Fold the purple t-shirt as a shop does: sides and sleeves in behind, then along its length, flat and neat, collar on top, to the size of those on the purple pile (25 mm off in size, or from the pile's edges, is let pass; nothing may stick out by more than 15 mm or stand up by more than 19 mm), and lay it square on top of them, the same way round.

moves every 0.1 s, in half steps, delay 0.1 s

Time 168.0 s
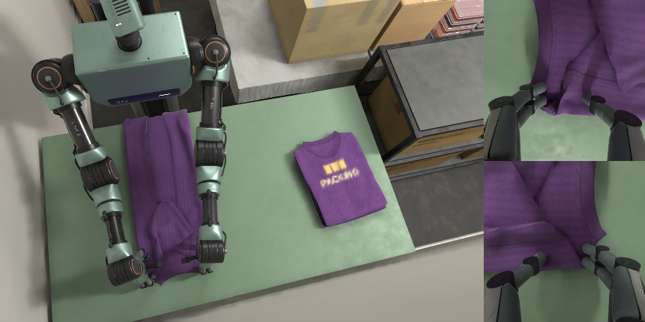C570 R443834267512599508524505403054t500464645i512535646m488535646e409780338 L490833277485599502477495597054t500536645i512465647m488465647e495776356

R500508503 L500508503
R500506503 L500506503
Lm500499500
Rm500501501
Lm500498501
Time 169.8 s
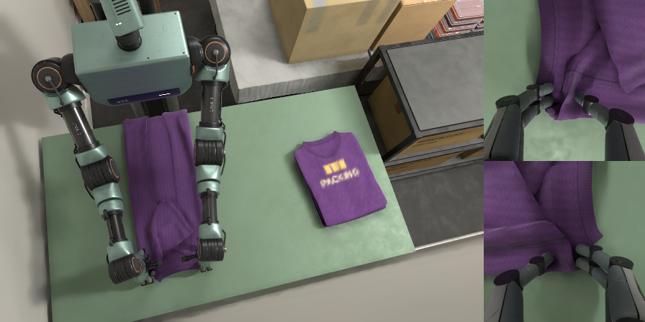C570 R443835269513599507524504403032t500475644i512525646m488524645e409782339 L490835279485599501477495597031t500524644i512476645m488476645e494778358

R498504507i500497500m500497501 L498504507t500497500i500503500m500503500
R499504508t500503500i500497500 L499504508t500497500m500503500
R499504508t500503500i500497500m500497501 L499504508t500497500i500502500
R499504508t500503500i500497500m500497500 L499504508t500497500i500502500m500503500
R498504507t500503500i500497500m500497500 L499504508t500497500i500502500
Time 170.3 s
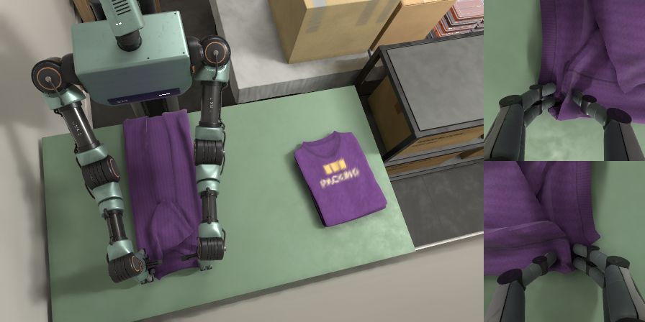C570 R443835269513599507524504403023t500480644i512520646m488520645e409783340 L489835279485599501477495597024t500521644i512480645m488479645e494779359

R498504507t500503500i500497500m500497500 L499504508i500502500m500503501
R498504507t500503499i500497499m500497500 L499504508t500497500i500502500m500503501
R497504510t500503499i500497499m500497500 L497504510t500497499i500502500m500504500
Rt500503499i500497499m500497500 Lt500497499i500503500m500504500
R498504507 L499504508t500497499m500504500
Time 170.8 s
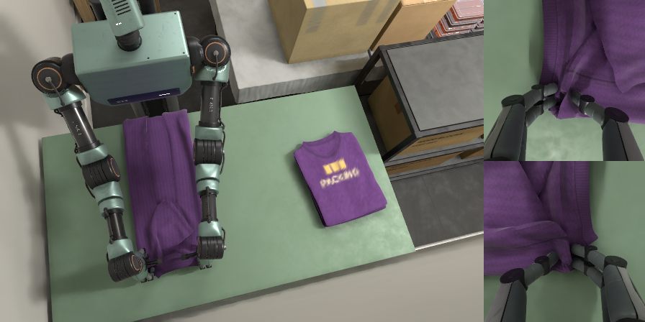C570 R443835270513599508524504403018t500483644i512518645m488517645e409784341 L489835280485599501477495597019t500518644i512482645m488481645e494780359

R498504507i500498500 L499504508
R497504510t500502500i500498500 L499504508t500497500i500502500m500503500
R497504510 L497504510m500503500
R497504510i500498500m500498500
Rt500502500i500498500 L499504508t500497500i500502500m500504500
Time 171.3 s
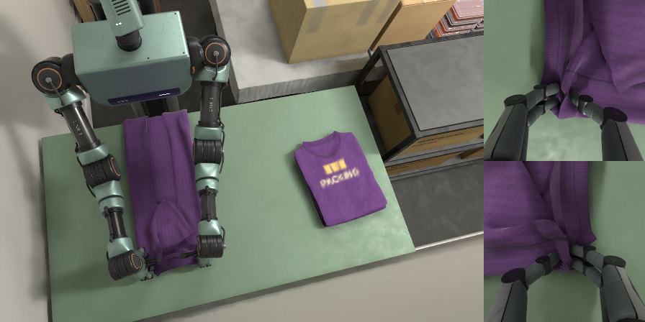C570 R442835271513599508524504403014t500485644i512516645m488516645e409785342 L489835281485599501477495597014t500516644i512485645m488483645e493782360

hold
Rt500502500i500498500m500498500 Lt500497499
Lt500497499i500502499m500504499
R498504504m500498500 L499506506t500497499i500502499
Rt500502499i500498500m500497500
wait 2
Rt500502500
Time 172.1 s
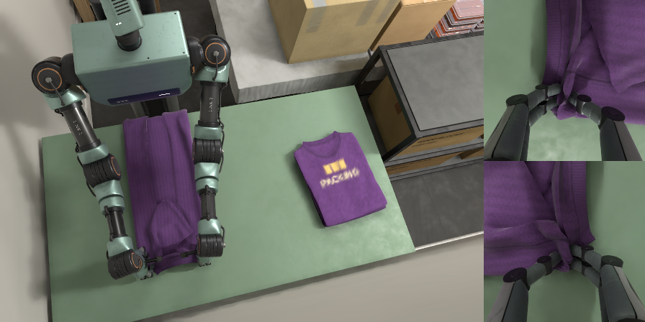C570 R442835272513599508524505403010t500486643i512513645m488514645e409785342 L489835282485599501477495597010t500513644i512487645m488485645e493782361

R498502504 L501502504
R498498504499500498500 L499498506498500504500
R499494506496500498500t500503500i500498500 L499494506495498506500
R499490506495502496500m500497500 L501490504492498506500m500503500
R499486506495502496500 L502486506492500506500
R499482506494500495500t500503499i500498499m500496499 L500482507490500507500t500498500i500502500
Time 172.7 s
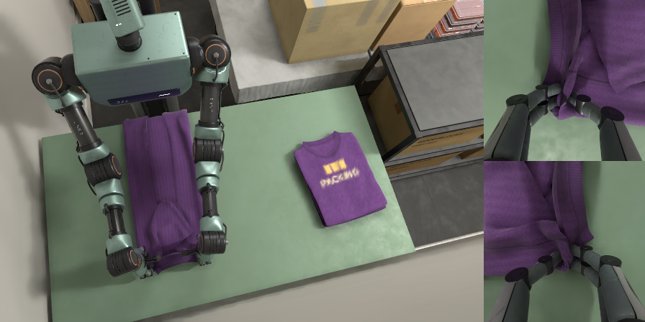C570 R442834272515599504523501403008t500488644i512512645m488513646e408788345 L489834282480598496476499597008t500513644i512488645m488487645e493786363

R500482507492500493500t500503499i500497499m500496499 L500482507490500507500
R500482507492500493500t500503499 L500482507489500506500m500502499
R500482507494500492500i500498500 L499482508489500506500t500497499i500502500m500503499
R500480510493500490500 L500482510489500506500
R498482511493500490500t500503499m500497499 L500482510489502506500
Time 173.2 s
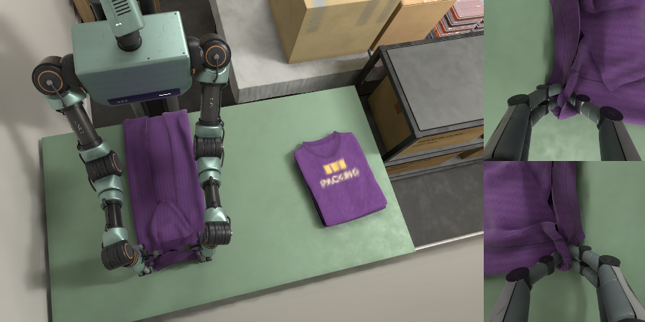C570 R443829274522598498523493403005t500489644i512510645m488512645e407793349 L489829284475596487476507597006t500512644i512489645m488488645e493792368

R498482511493498490500 L500482510488502504500i500502500
R499484508492498493500 L500482510488500504500
R500484510492498493500i500498499 L500484510489500506500
R500484510494500492500 L500486510491502504500
R498486511494500492500 L500486510491502504500t500497499
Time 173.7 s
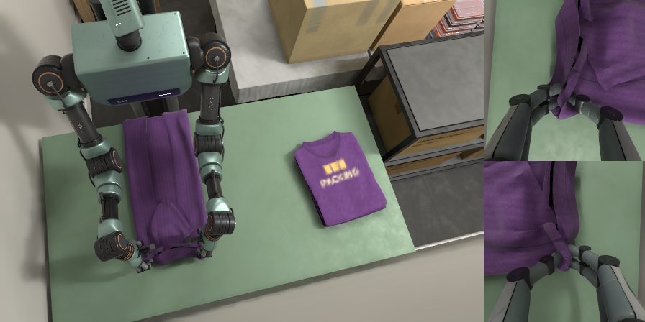C570 R443825276529595492523485404004t500489644i512510645m488512645e406797353 L489825285471593478477516596005t500512644i512490646m488488645e493796373

R497488510494500492500i500499500 L500488510491502504500
R499490508495498494500 L500490510492500503500
R499492506495498496500 L499492508495500504500i500502499
Rm500496499 Lm500503499
hold
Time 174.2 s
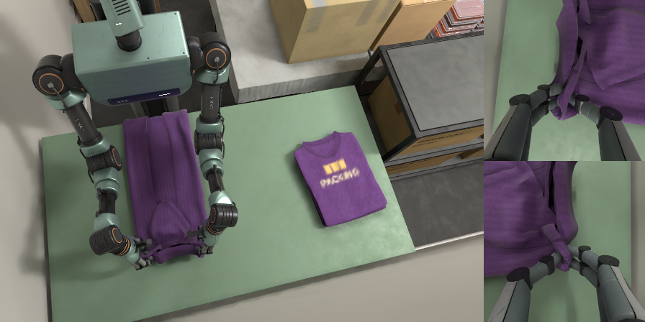C570 R442823277533594488523479405004t500489644i512510645m488512645e405799355 L489823287468591473477520595005t500511644i512490645m488488645e494799376

L500496500m500503500
hold
Rt500503499
Lm500503499
Lt500497499
B497500500
B488501500
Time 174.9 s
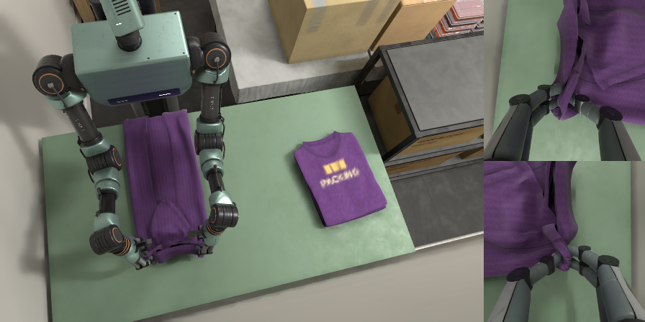C570 R443823277533594488523479405004t500489644i512510645m488511646e405799355 L489823287467591473477520595004t500511644i512490645m488489646e494799376

B474501500
Lm500503499 B461500500
Ri500498499 L497492512497500500500 B450500501
B442500501
B436501500
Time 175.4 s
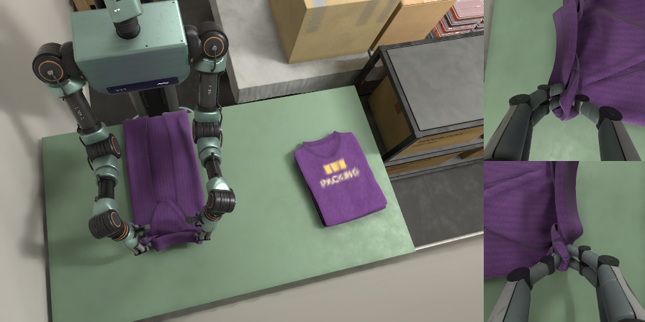C570 R439823295533594488524479405003t500490644i512509645m488511646e400799377 L485823305468591472477521595004t500511644i512490645m488489646e489799398

B436501500
Ri500499500 B437501500
B440500500
R500498500 B447500500
B458500500
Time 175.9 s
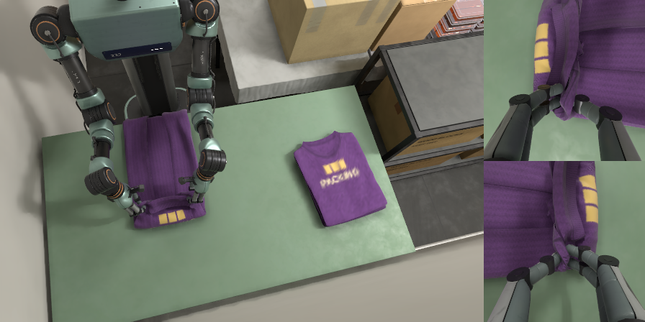C570 R432823327533594488524479405003t500490644i512509645m488511646e393799407 L478823337468590472477521595004t500511644i512490645m488489646e482799428

B468500500
L502502496 B482500500
hold
hold
hold
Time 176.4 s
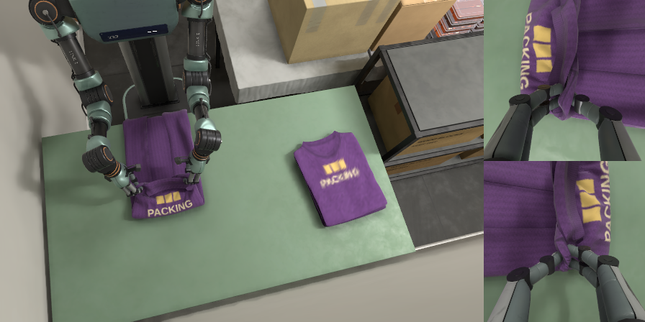C570 R429823338533594488524479405003t500490644i512509645m488511646e391799416 L475823348468590472477521595004t500511644i512490645m488489646e480799437

hold
hold
hold
hold
hold
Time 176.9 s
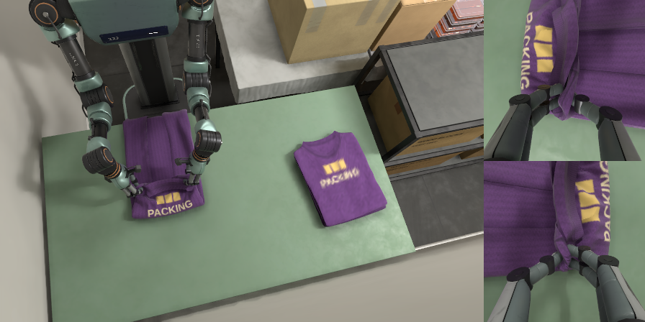C570 R429823338533594488524479405003t500490644i512509645m488511646e391799416 L475823348468590472477521595004t500511644i512490645m488489646e480799437

hold
hold
hold
B494500500
B482500500
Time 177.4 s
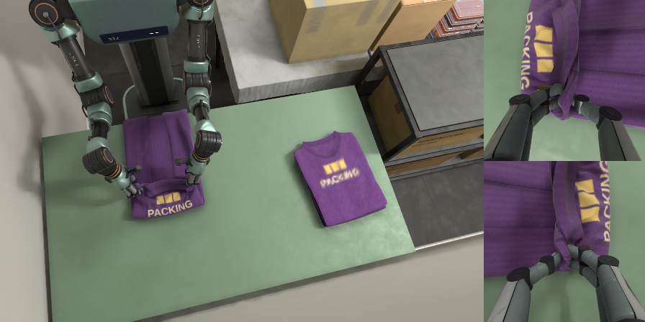C570 R429823338533594488524479405003t500490644i512509645m488511646e391799417 L475823348468591472477520595004t500511644i512490645m488489646e480799437

B468501500
B455501500
B446501500
B439500501
B437501501
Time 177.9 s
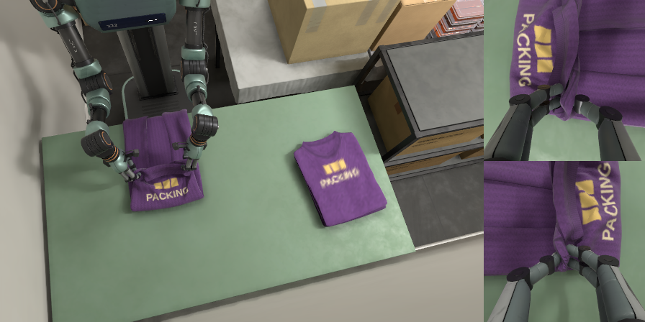C570 R426823355533594488524479405003t500490644i512509645m488511646e388799434 L472823365468590472477521595004t500511644i512490645m488489646e476799455

B436501500
B442501500
B448501500
B459501500
B472500500
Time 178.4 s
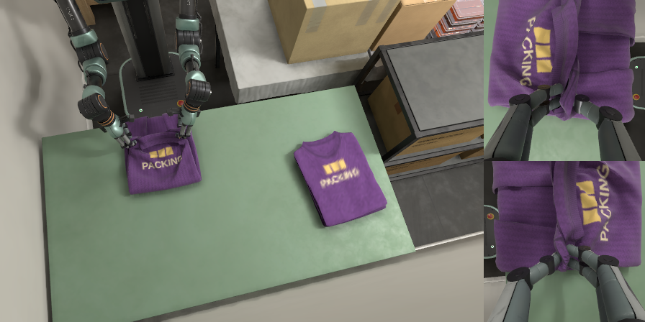C570 R418823389533593487524479405003t500490644i512509645m488511646e380799468 L465823399468590472476521595004t500511644i512490645m488489646e469799489

B485500501
hold
hold
hold
hold
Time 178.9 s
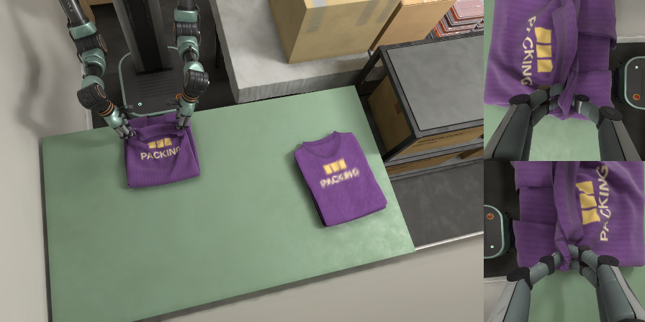C570 R418823393533594488524479405003t500490644i512509645m488511646e379799472 L464823403468591473476520595004t500511644i512490645m488489646e468799493

hold
hold
hold
hold
hold
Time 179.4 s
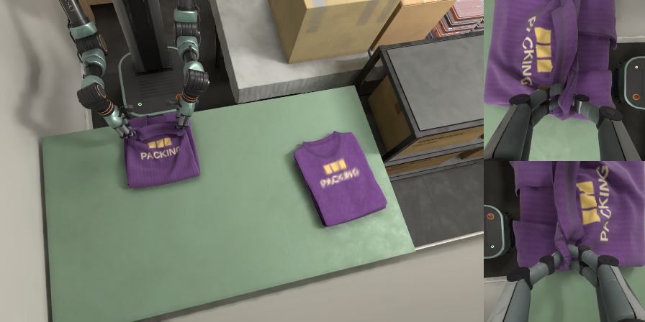C570 R418823394533594488524479405003t500490644i512509645m488511646e380799472 L464823404468591472476520595004t500511644i512490645m488489646e468799493

hold
hold
hold
hold
hold
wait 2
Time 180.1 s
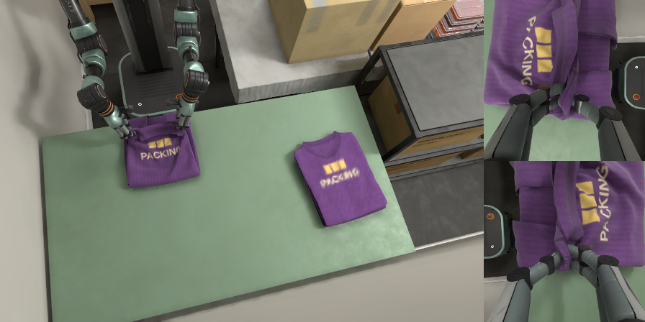C570 R418823394533594488524479405003t500490644i512509645m488511646e379799472 L464823404468591472476520595004t500511644i512490645m488489646e468799493

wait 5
R502494499 L500494497
R502490493497500500500 L501490494497500500500
R503488490496500501500 L501488492496500498500
R503488490496500501500 L502488489496500498500
R504486489496502501500 L500484487494500499500
R503484488494502499500 L502484489493500498500
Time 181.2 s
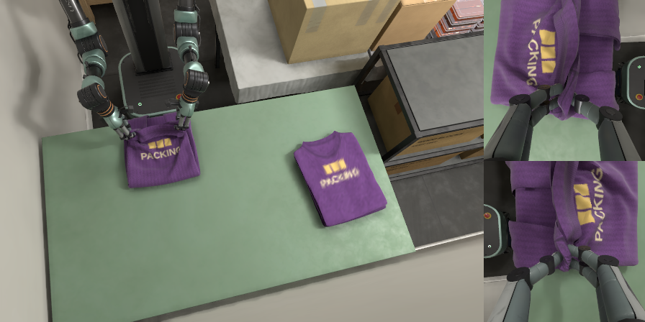C570 R418821391533593485524477406003t500490644i512509645m488511646e380797470 L464821401468590470477523594004t500511644i512490645m488489646e469797491

R503482488494500499500 L503482488493500498500
R503480488493500500500 L503480488493500498500
R503480488493500500500 L503480488
R503478488492500499500 L503480488493500498500
R502478486492500499500 L505476486493500498500
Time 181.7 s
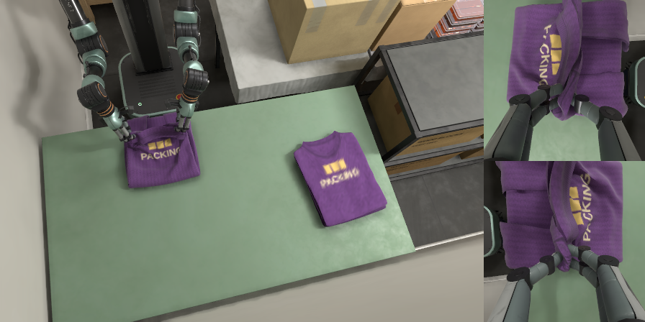C570 R419817387533592480523472407003t500490644i512509645m488511646e381796469 L465816397470589466477528593004t500511644i512490645m488489646e469796489

R505476486492502499500 L504474485493500498500
R505476486492502499500 L505474486492500499500
R503474488492500499500 L503476488492500499500
R503474488492500499500 L503474488490500497500
R503474488492500499500 L503474488490500497500
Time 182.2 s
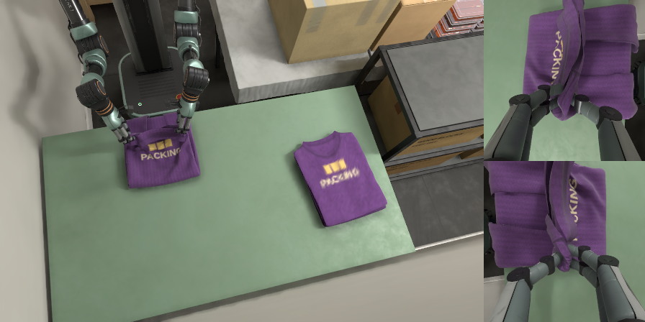C570 R420811383533590473522465409003t500490644i512509645m488511646e382794467 L466810393471587459478535591004t500511644i512490645m488489646e469794487

R503472488490500497500 L503472488489500498500
R505472486490500497500 L503472488489500498500
R505472486489500498500 L503470488489500498500
R503472488488500497500 L503470488489500498500
R502470489489500496500 L503470490488500497500
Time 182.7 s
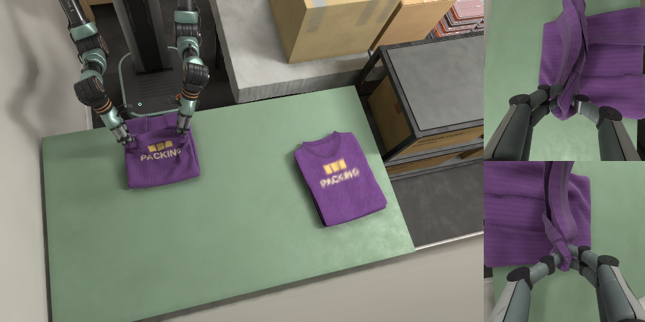C570 R422804379535587465522456413003t500490644i512509645m488511646e383793466 L467803389473583451478544587004t500511644i512490645m488489646e469793486

R502470489489498496500 L501470492488500497500
R501470492486498495500 L501472494486502498500
R502472496486500495500 L500472497486502498500
R501474502488500494500 L501474504486502498500
R499472506487498492500 L499472508484502499500
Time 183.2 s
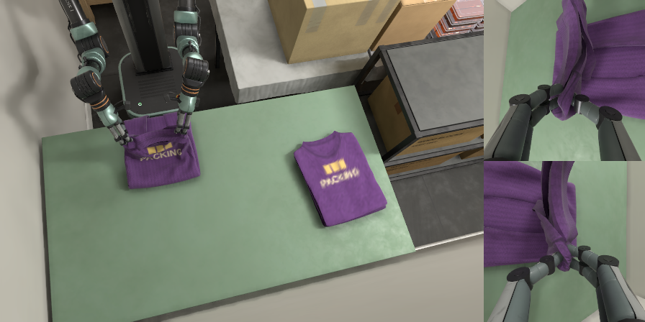C570 R422797376538582457521447418003t500490644i512509645m488511646e383793466 L468797387474578443480553582004t500511644i512490645m488489646e469793487

R496474508487496492500 L498474511484502502500
R496474508486496491500 L497474512484504502500
R497476510487496490500 L496478515484506502500
R497480512488496491500 L498480517484506502500
R495482514488496491500 L496484518487504502500i500502500
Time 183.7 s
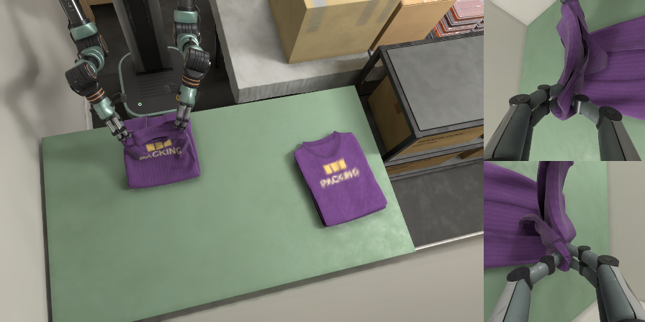C570 R422791377546573449518436425003t500490644i512509645m488511646e381796469 L467790389471569433482565574003t500511644i512490645m488489646e469797491

R494486515490496493500 L495486519487504502500
R495488516490496493500 L495490519488504501500
R495490516491496494500 L496492518490506503500t500497499m500503499
R498492517491496494500 L496494518491506502500
R496494515494496495500 L498494517491504502500
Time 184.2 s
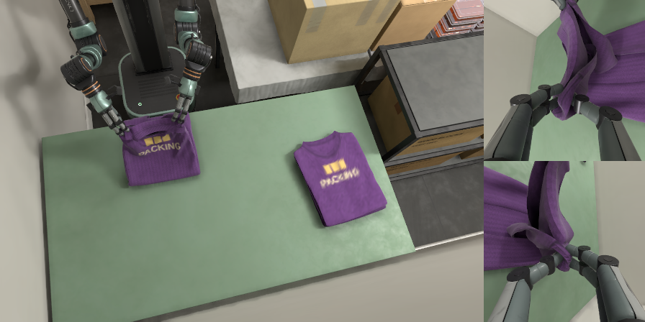C570 R421787381552564444517428433003t500490644i512509645m488511646e378801474 L466787393466560427484573567003t500510644i512491646m488489646e469802497

Li500502499
hold
hold
L500498503
R500498503
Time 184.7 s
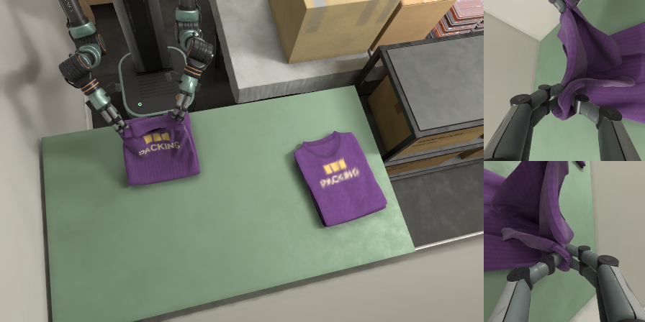C570 R421787382554562443516426435003t500490644i512509645m488511646e377802475 L466787395465557426484575565003t500510644i512491645m488489646e469803498

hold
hold
L498498501
R498498501
L498498501
hold
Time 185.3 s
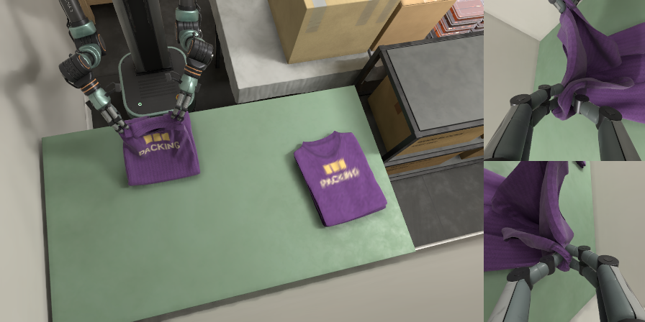C570 R421787382554562443516426435003t500490644i512509645m488511646e377802475 L466787395465557426484575565003t500510644i512491645m488489646e469803498

hold
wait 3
R499498508497500500500 L499498508
R495500514496500498500 L495500514497500500500
R495500519495498496500 L496500518494502499500
R495500519493498498500 L495500519493502500500
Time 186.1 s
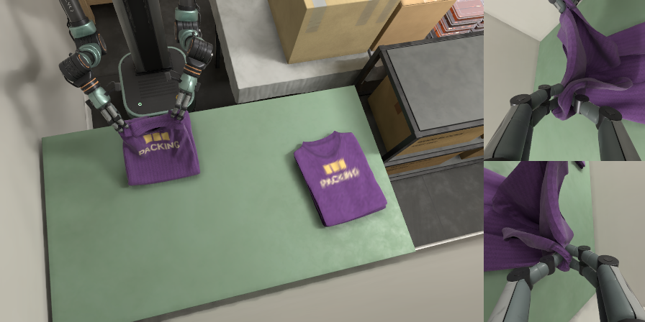C570 R420787384555560442516424436003t500490644i512509645m488511646e376803477 L465787397465556425484576563003t500510644i512491645m488489646e468804500

R496502521493498498500 L496502521493502500500
R495502524495498496500 L494502522494502499500
R494502525495498496500 L495504524494502499500
R493504523495498496500 L494502525493502500500
R493502523493498498500 L494504525493502500500
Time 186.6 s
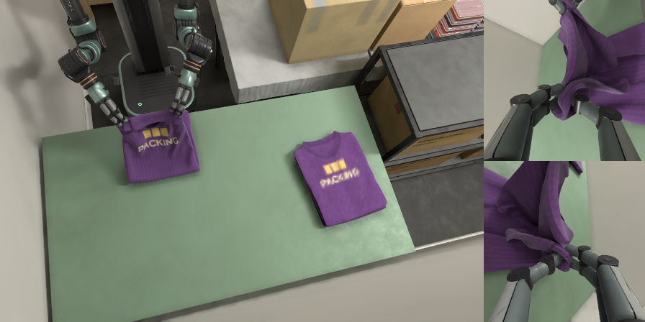C570 R419788389558555440515421441003t500490644i512509645m488511646e375807484 L464788402464551422485579559003t500510644i512491645m488489646e467808507

R494502522493498498500 L495502524493502500500
R497502522495498496500 L494502522493502500500
R496502521495498496500 L495502519494502499500
R496502518496498498500 L495502516496502501500
R495502514 L496500515496502501500
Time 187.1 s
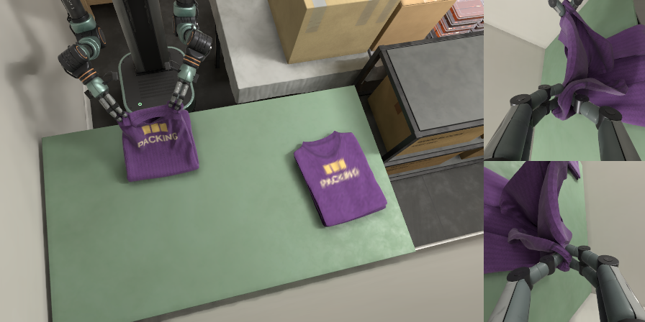C570 R417789395560551439514418445003t500490644i512509645m488511646e373810491 L462789407462547420486582555003t500510644i512491645m488489646e465810513

R497500510497500500500
hold
hold
R500498500
hold
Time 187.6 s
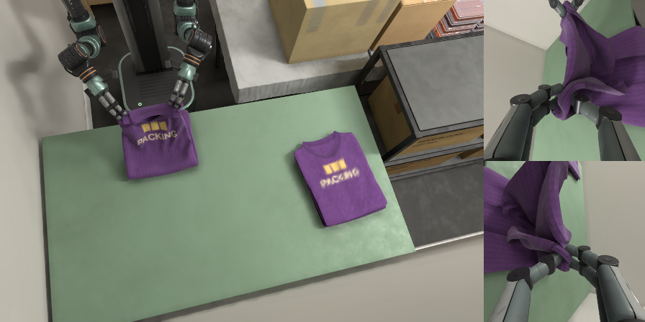C570 R417789395560550438514417446003t500490644i512509645m488511646e373811492 L462789408462546420486583554003t500510644i512491645m488489646e465811515

hold
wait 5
R499504506499500498500 L498506504499500498500
R497512510496500498500 L498514507496500498500
R496518511494500499500 L497518510494500499500
R496518511493500498500 L498518511493500498500
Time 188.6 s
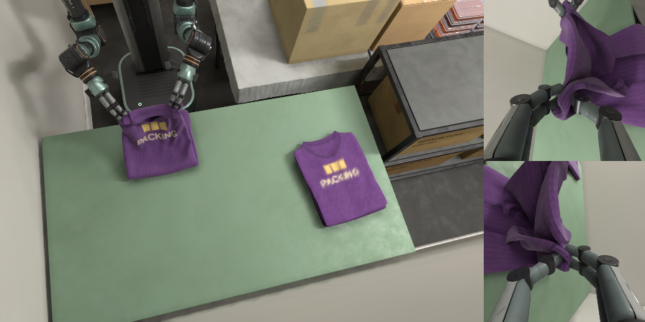C570 R417791396561549437513416447003t500490644i512509645m488511646e372812494 L462791408462545419487584553003t500510644i512491645m488489646e464811516

R498522511493500498500 L500522510493500498500
R497526512492500499500 L498526511492500499500
R497526512492500499500 L497528512492500499500
R496526515490500497500 L497526512490500497500
R496528515490500497500 L497528512490500497500
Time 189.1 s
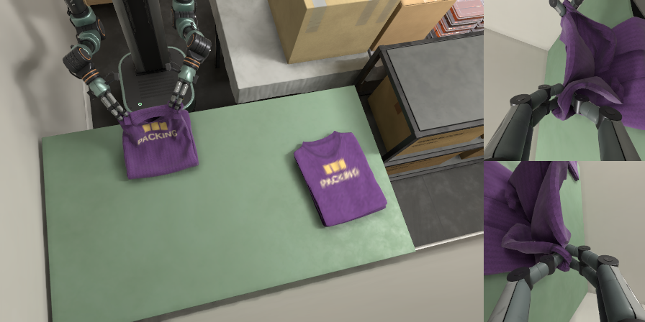C570 R416799399561543434512412454003t500490644i512509645m488511646e369814505 L462799411463539416489588546003t500510644i512491645m488490646e462814527

R495530516490500497500 L496530515490500497500
R495530516490500497500 L496532515490498497500
R495532516490500497500 L496532515490498497500
R495532516490500497500 L496530515489500498500
R496532518490500497500 L498532517489500498500
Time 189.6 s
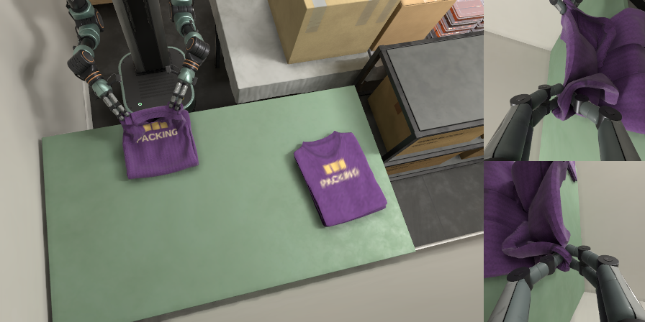C570 R415807403562535430510408462003t500490644i512509645m488511646e366816516 L461807415464532412490592538003t500510644i512491645m488490646e460815537

R496532518490500497500 L496532518490500497500
R495532519490500497500 L496532518490500497500
R495532519489500496500 L495532519490500497500
R495530519488500497500 L495530519490500497500
R496530518489500498500 L496530518490500497500
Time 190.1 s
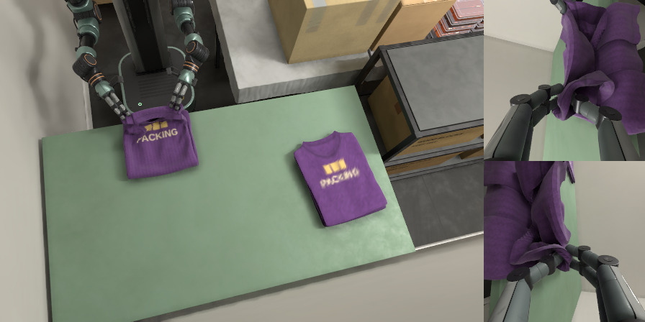C570 R414815407563527427507405471003t500490644i512509645m488511646e362815526 L460816419465525410493595530003t500510644i512491645m488490646e459815547

R496530518490500497500 L498530517489500498500
R496528518490500497500 L496528515489500498500
R495526516490500497500 L496526515490500497500
R496526515492500499500 L496524515490500497500
R498524514492502499500 L495524514490500497500
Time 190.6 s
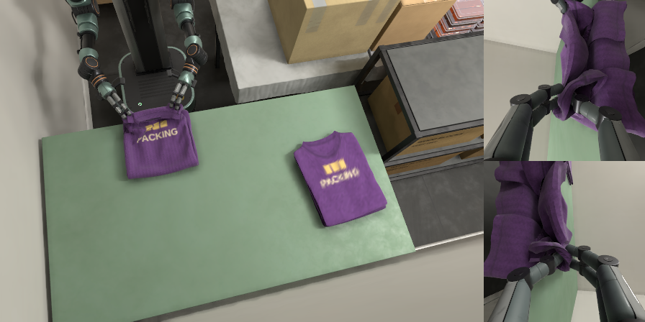C570 R413823411564519425505402479003t500490644i512509645m488511646e360815533 L459823423465517408495598520003t500510644i512491645m488490646e459815553

R500522513490502497500 L495522514492498496500
R498520511490502497500 L497520512493498498500
R496518511492502499500 L497518510493498498500
R497516510 L497516510493498498500
R499508506497500500500
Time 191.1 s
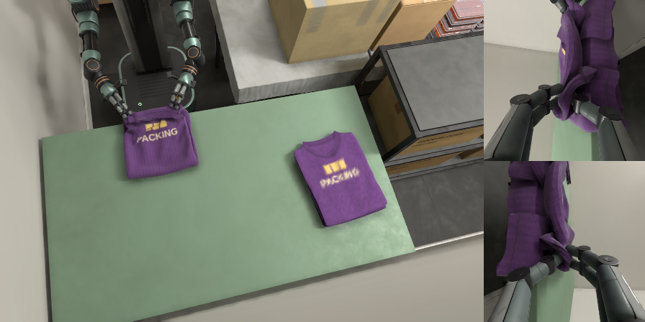C570 R412829414562513423504401486003t500490644i512509645m488511646e360814536 L458829425467512406497599514003t500510644i512491645m488490646e457814556

hold
R500498503
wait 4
L500498500
hold
hold
hold
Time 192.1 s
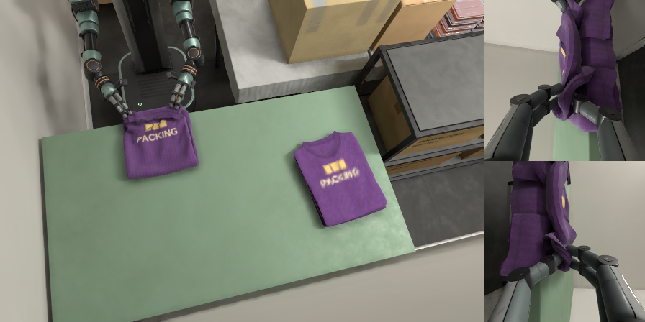C570 R412829414563513423504401486003t500490644i512509645m488511646e359814537 L458829425467512406497599513003t500510644i512491645m488490646e457814556

R497500502t500502500 L500500503500502500500
R496500505500498500500t500498501i500503501m500501500 L499500506t500502500i500498500m500499500
R496500505t500494502i500506501m500504501 L499500508500502500500t500506502i500494501m500495501
R498500507499498498500t500492501i500507501m500505501 L499500508t500508502i500493501m500494501
R496500508t500490501i500508501m500508501 L499500508500502500500t500509502i500492501m500492501
R496502511t500495500i500504500m500505500 L499500508t500505500m500495500
